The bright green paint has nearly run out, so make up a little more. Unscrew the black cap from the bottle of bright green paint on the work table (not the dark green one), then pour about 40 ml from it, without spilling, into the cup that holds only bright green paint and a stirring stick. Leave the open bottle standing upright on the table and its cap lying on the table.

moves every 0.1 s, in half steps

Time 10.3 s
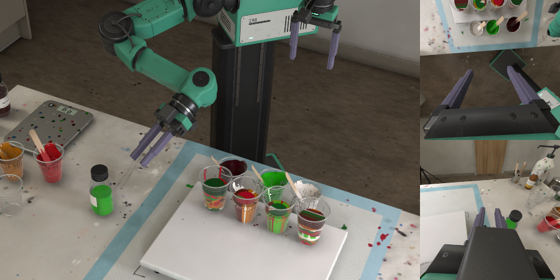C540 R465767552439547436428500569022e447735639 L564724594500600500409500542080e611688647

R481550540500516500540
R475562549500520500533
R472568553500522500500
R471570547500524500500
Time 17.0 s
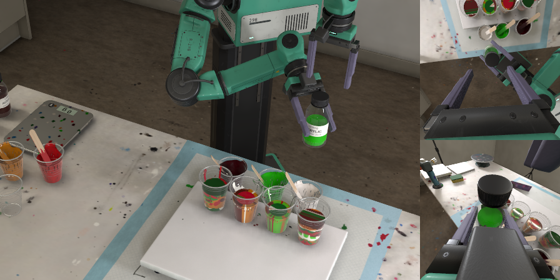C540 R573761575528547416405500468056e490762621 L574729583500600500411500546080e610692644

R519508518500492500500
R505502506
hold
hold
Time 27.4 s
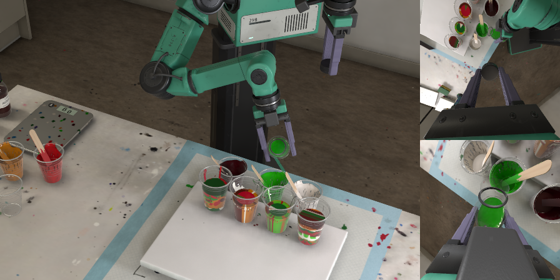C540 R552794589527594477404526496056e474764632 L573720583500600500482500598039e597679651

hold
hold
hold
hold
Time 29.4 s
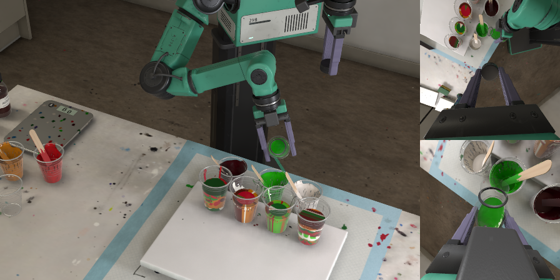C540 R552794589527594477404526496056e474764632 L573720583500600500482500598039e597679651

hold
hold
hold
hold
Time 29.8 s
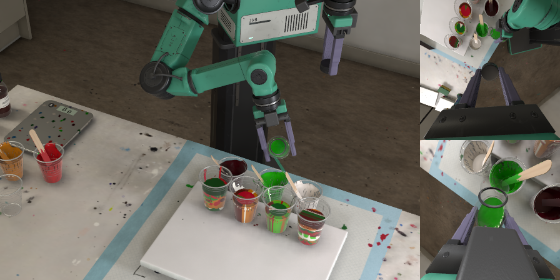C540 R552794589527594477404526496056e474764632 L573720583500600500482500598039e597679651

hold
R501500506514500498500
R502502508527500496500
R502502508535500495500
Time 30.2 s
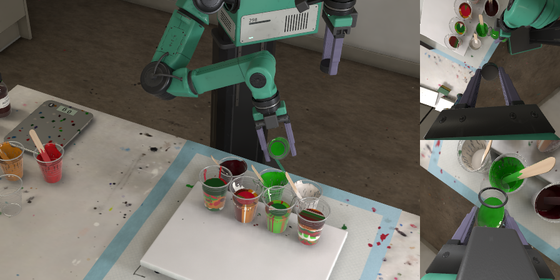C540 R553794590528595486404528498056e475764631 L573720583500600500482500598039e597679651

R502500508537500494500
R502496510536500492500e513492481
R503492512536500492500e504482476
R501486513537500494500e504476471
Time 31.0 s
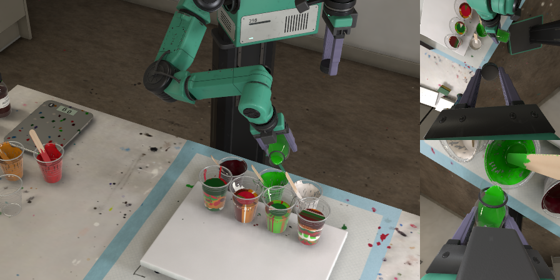C540 R553791593537587532407534514056e477758622 L573720583500600500482500598039e597679651

R500490504510500498500e500488491
R502492504506500499500e503492492
R501494502506500499500
R502496504
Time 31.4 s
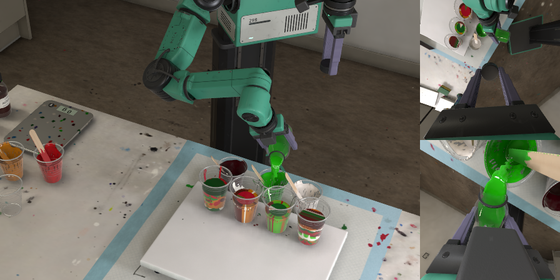C540 R553790594538584538407534516056e478756621 L573720583500600500482500598039e597679651

R501494502504500498500
hold
R499494503503500501500
hold
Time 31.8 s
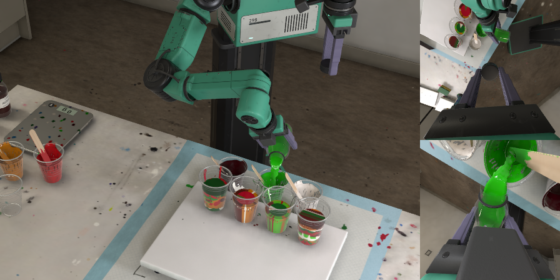C540 R553789594538583540408534517056e478756620 L573720583500600500482500598039e597679651

R502498504
hold
hold
hold
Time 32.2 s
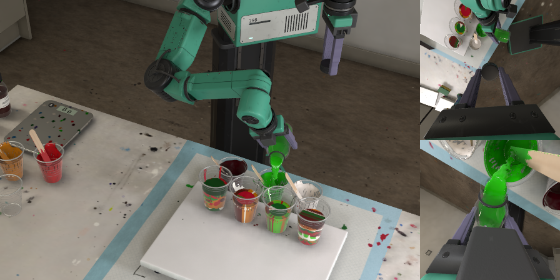C540 R553789594538583540407534517056e478756620 L573720583500600500482500598039e597679651

hold
hold
hold
hold
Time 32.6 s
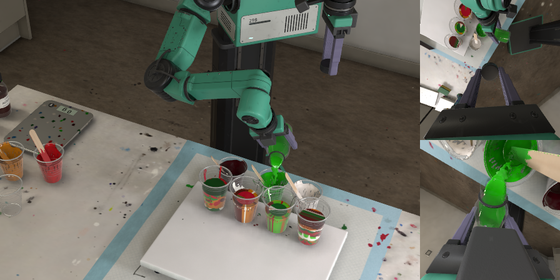C540 R553789594538583540407534517056e478756620 L573720583500600500482500598039e597679651

hold
R500502500494500501500
R500506500486500502500
R500512500478500504500
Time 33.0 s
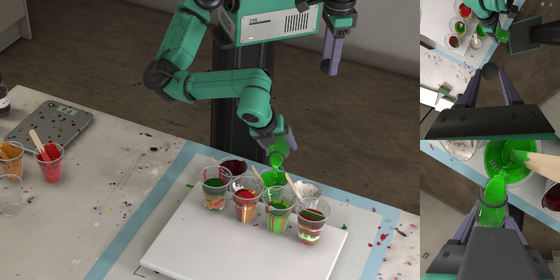C540 R553790593537586536407534515056e477756621 L573720583500600500482500598039e597679651

R499516498469500505500
R500516496468500506500
R499512494468500506500
R499508494467500504500
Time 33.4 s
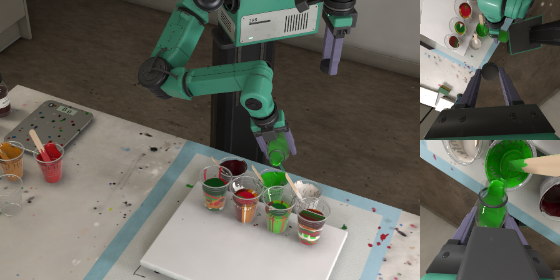C540 R553794592533593515406532508056e473757624 L573720583500600500482500598039e597679651

R499502494465500505500
R500498496466500507500
R500496496468500506500
R501494497468500506500e495510513
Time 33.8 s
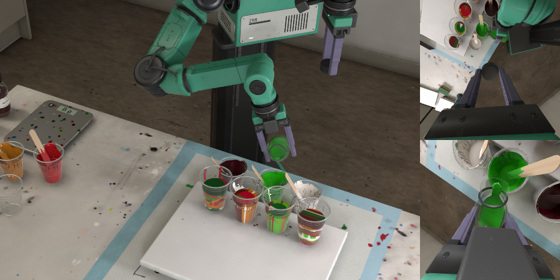C540 R553795590529595491404529500056e470757626 L573720583500600500482500598039e597679651

R498490496468500506500
R498484492468500506500
R498476486469500505500
R497474484471500505500
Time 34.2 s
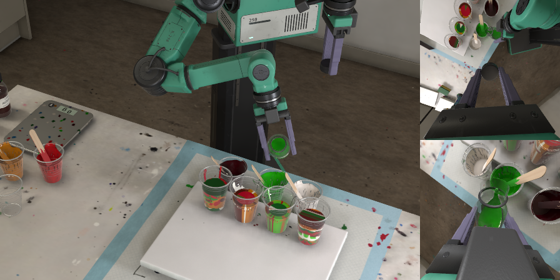C540 R552792588525592469403524493056e470758628 L573720583500600500482500598039e597679651

R497472484469500505500
R498472486469500505500
R500472485469500505500
R500474485471500505500
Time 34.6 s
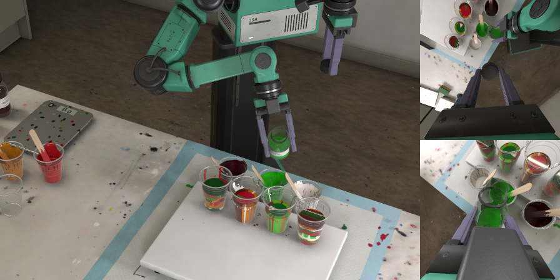C540 R551786584521583449402518488056e470758628 L573720583500600500482500598039e597679651

R499474487473500504500
R499482494482500504500
R500492500
hold
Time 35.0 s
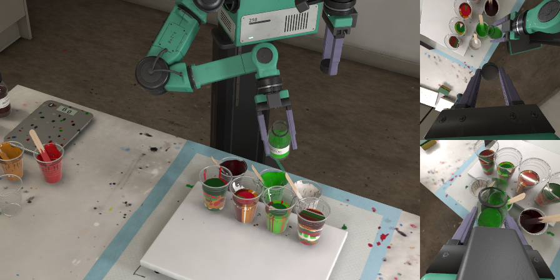C540 R551783582519577439402514486056e470758628 L573720583500600500482500598039e597679651

hold
hold
hold
hold
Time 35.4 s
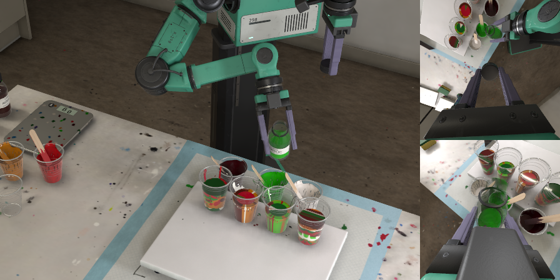C540 R551783582519577439402514486056e470758628 L573720583500600500482500598039e597679651

hold
hold
hold
R497486493496504502500
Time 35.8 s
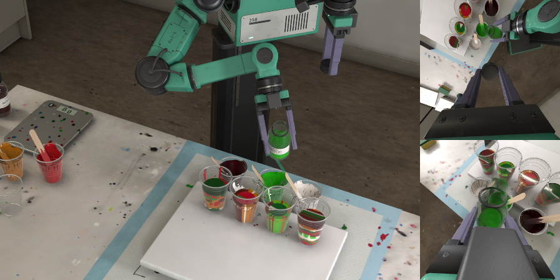C540 R551783582519577439402514486056e470758628 L573720583500600500482500598039e597679651

R493470479494508505500
R482450462490514507500
R472434449485522509500
R458432447482526513500
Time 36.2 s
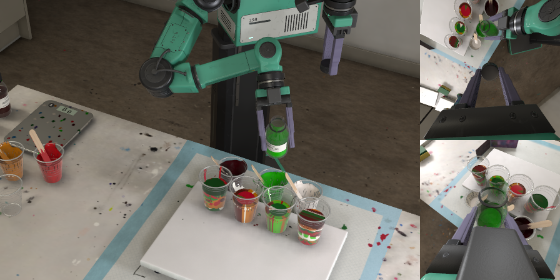C540 R547774574509573432400508496056e474757623 L573720583500600500482500598039e597679651

R447436448479528512500
R436446453478530510500e497478484
R427454461478530510500
R420464467478530510500
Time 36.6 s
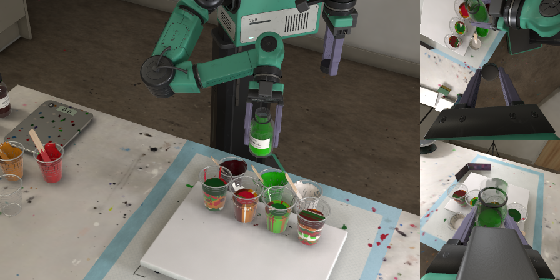C540 R534762563488562422401501516056e474753620 L573720583500600500482500598039e597679651

R415472469477530508500
R409482474481530507500
R405488480485532505500e459480517
R398496484489532505500e457476518
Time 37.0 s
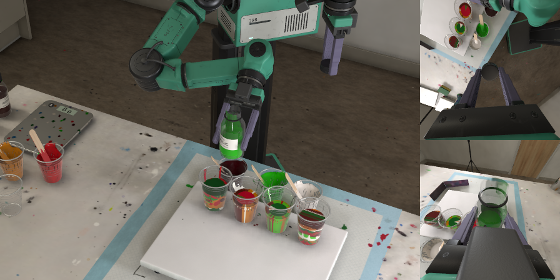C540 R514758557467550420407500538056e466749623 L573720583500600500482500598039e597679651

R395504487495532503500e456474523
R392512491498532501500
R392518495498530501500
R394524499500530500500
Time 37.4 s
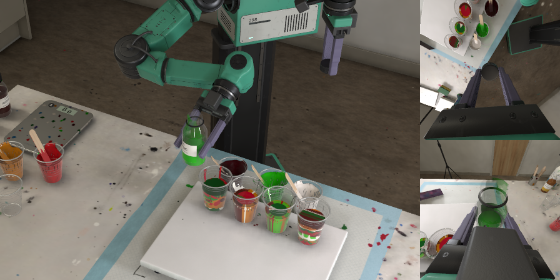C540 R491761554449547428418500558056e456743629 L573720583500600500482500598039e597679651

R394528501500528500500
R395534503500528500500
R399540505500526500500
R402544508500524500500
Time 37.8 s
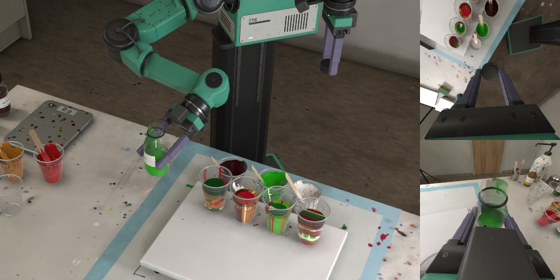C540 R468769554435547440432500573056e449735635 L573720583500600500482500598039e597679651

R405548509500522500500
R410556511502522499500
R416562513502520499500
R424570513500516500500
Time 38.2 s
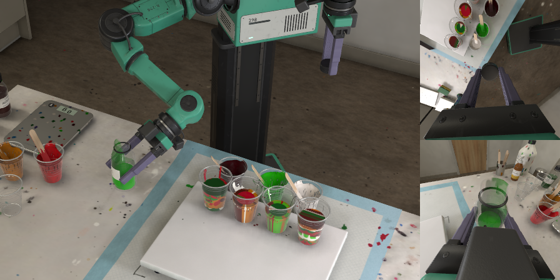C540 R448781556427547451445500583056e446731638 L573720583500600500482500598039e597679651

R433576513500514500500
R448580516500510500500e506526499
R462576513500506500500
R482558508500504500500
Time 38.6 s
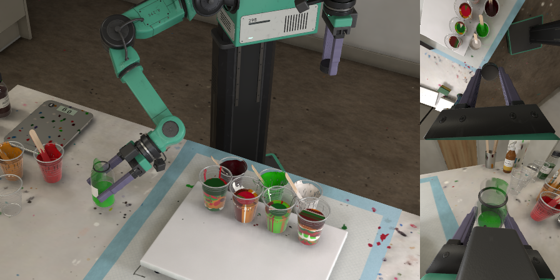C540 R435798558423547457452500588056e447736639 L573720583500600500482500598039e597679651

R494538507
R501520506
R502508504
hold
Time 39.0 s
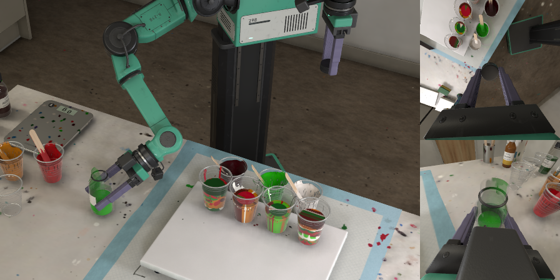C540 R434804559422547458453500588056e449739639 L573720583500600500482500598039e597679651

R503498501
hold
hold
hold
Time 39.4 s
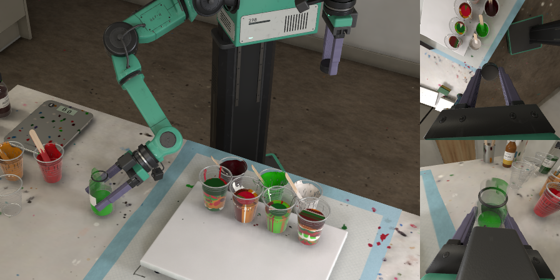C540 R434804559422547458453500588056e449740639 L573720583500600500482500598039e597679651

hold
hold
hold
hold
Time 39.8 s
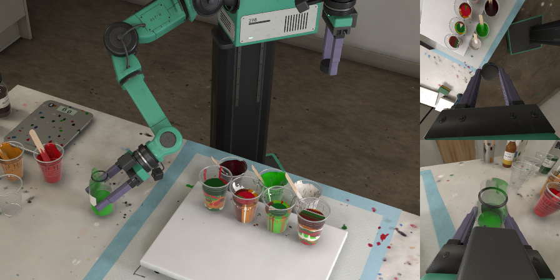C540 R434804559422547458453500588056e449740639 L573720583500600500482500598039e597679651

hold
hold
hold
R502498504500500500524
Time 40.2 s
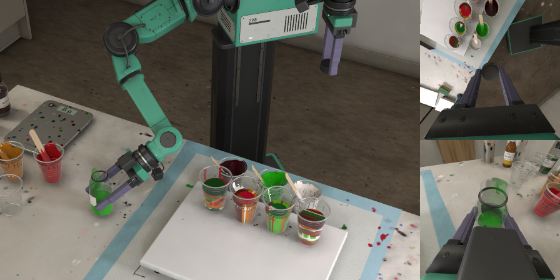C540 R434804559422547458453500588056e449740639 L573720583500600500482500598039e597679651

hold
hold
hold
R502496504
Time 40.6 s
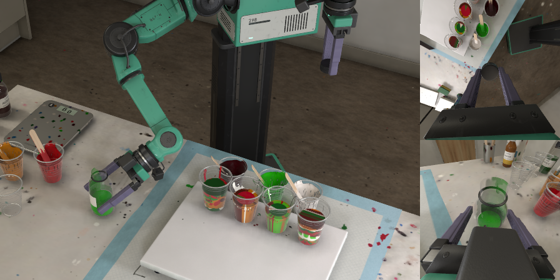C540 R435805559422547458453500588080e449740639 L573720583500600500482500598039e597679651

R511490508 L502504504500506500500
R524484513 L500510504500512500500
R542472524 L497518504498520501500
R556462531500498500500 L497524504498530501500
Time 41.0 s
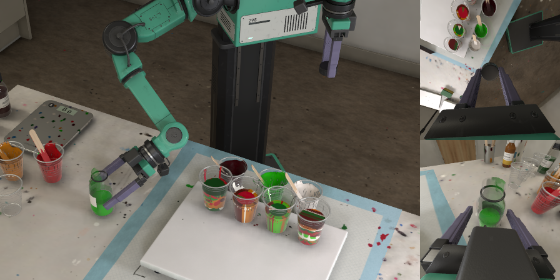C540 R440802561422547458452500588080e448738639 L572722583500600500491500600039e598679651

R564458528500492500500 L497526504500534500500
R564456519500486500500 L495528503500536500500
R562458504498476501500 L492530502500536500500e505506496
R559460494499468503500 L494530501498536501500e505504497
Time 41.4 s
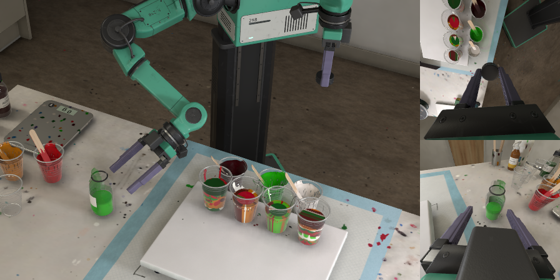C540 R453793565428547449443500582080e446734639 L571729583500600500517500599039e601680650

R558460493501464502500 L495530503498536501500
R560460492500462500500 L495530504500538500500
R561462494500462500500 L495530503500538500500
R559464494500462500500 L494530501500536500500
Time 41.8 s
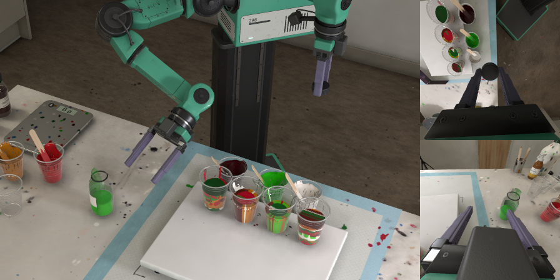C540 R464786563442547434425500566080e444725640 L570735583500600500541500591039e603682649

R560466496500460500500 L494530501500536500500
R561468498500460500500 L495530503498536501500
R562468500500462500500 L495530503498536501500
R563468502500462500500 L495530503500536500500
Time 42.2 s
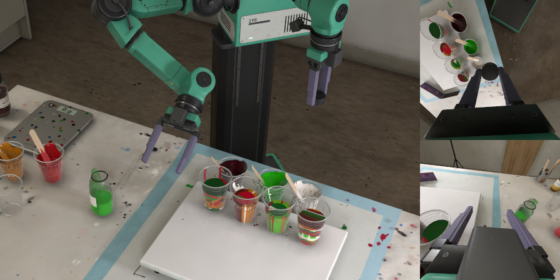C540 R479778562466547419408499539080e444714642 L568743582500600500566500575039e605685647

R561470503499462498500 L495530503500536500500e498512492
R559472503499462498500 L495530503500536500500e501510493
R561472507500460500500 L495530503500536500500e503514492
R562474509500460500500 L494530501498536501500e505516491
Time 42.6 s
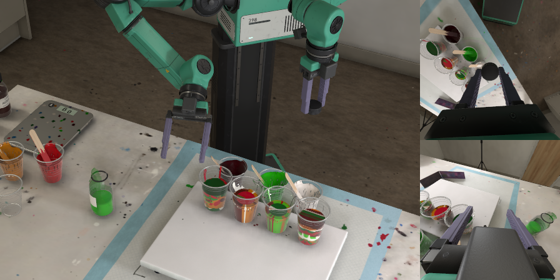C540 R492772562490547412401500511080e445703644 L567749582500600500584500554039e606688646

R560476510500462500500 L495530503498536501500e503514492
R561476511500462500500 L495528503500536500500
R560476514500460500500 L495530503500536500500
R558478515500460500500 L494530501500538500500
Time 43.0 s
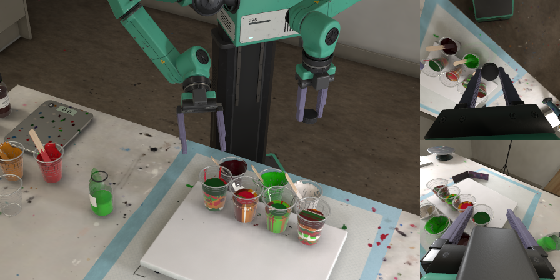C540 R505768564515547413402500482080e446696648 L565756582500600500595500530039e606691644

R558480515499460498500 L494530501498538501500
R559482517499462498500 L494530501498536501500
R558482519500462500500 L496530502500536500500
R557484522500460500500 L496530502500536500500
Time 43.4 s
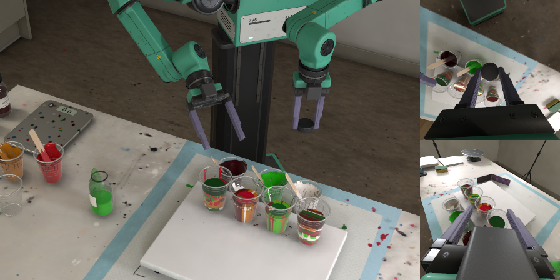C540 R517764568539547421410500456080e445696652 L564763582500600500600500502039e607695642

R555486523500460500500 L495528503498534501500
R555486523500462500500 L495526503498532501500e497512493
R554488526500462500500 L496518502499524498500e491508495
R552488526500462500500 L498512501500516500500e494508496
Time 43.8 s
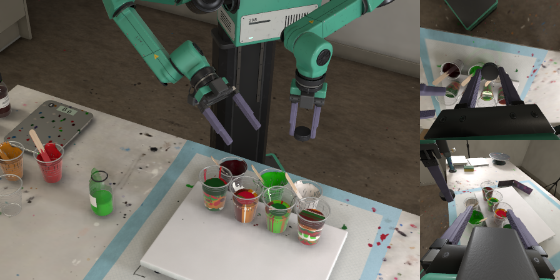C540 R528762572560547435427500432080e442703654 L563769581500600500598500479039e607698641

R550490527500460500500 L499506503500508500500
R552492531500460500500
R555490532499460498500
R550492532500462500500
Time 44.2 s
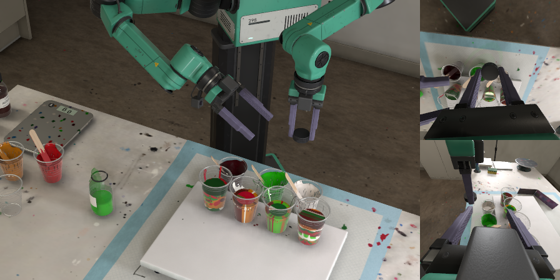C540 R539760578576547455449500414080e440716652 L562770581500600500597500476039e607699641

R547494533500462500500
R541494532500464500500
R531494523499474498500
R519498518500484500500
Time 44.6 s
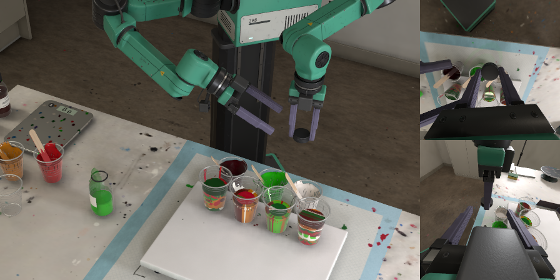C540 R547760584585547475472500404080e442720645 L562770581500600500597500476039e607698641

R510498511500492500500
hold
hold
R509502500500500500484
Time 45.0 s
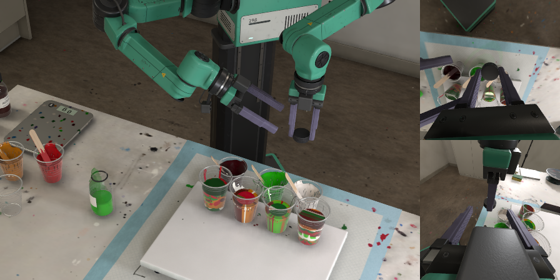C540 R548760585586547479476500403080e443720644 L562770581500600500597500476039e607698641

R517508499
R531514495
R540520492
R547524491
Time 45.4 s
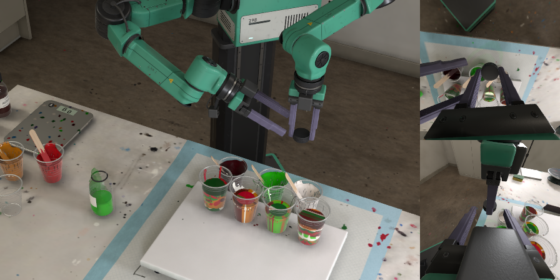C540 R554763583586547479476500403064e445723638 L562770581500600500597500476039e607698641

R547524491
R540520492
R532516494
R521510497
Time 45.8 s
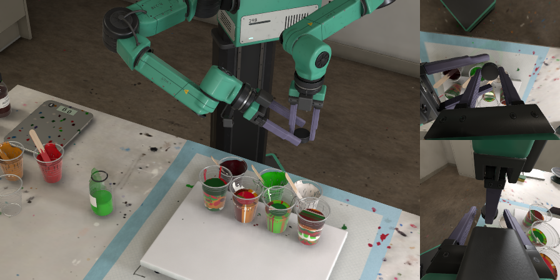C540 R563768581586547479476500403064e450727630 L562770581500600500597500476039e607698641

R512504501
hold
hold
R501498502
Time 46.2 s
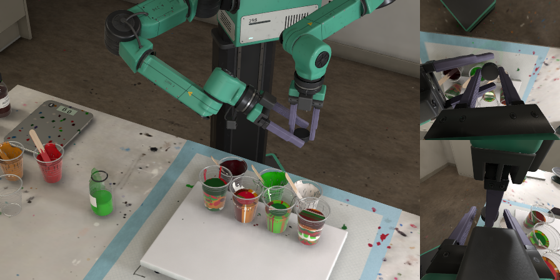C540 R564768581586547479476500403064e451727629 L562770581500600500597500476039e607698641

R501498502500500500460
R501498502500500500460
R501498502498500501460
R502498504498500501460
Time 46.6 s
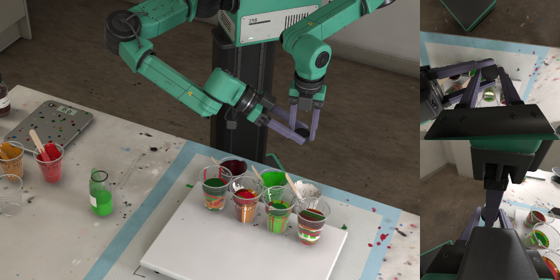C540 R564768581586547479476500403040e451727629 L562770581500600500597500476039e607698641

R502498504500500500490
R502498504500500500490
R501498502500500500490 L501498502500500500525
hold
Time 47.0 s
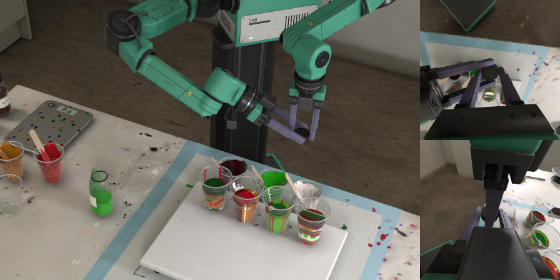C540 R564768581586547479476500403040e451727629 L562770581500600500597500476039e607698641

hold
hold
hold
hold
